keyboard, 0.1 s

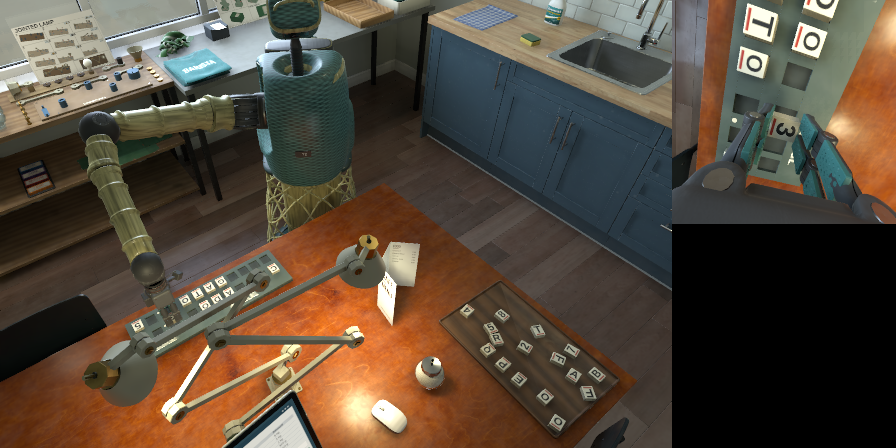R -563 1228 844, 0 100 0, 59 0 -81, 35. Base. Camera 1301, -2 71 71, 100 3 0

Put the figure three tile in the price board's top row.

> f2 x14
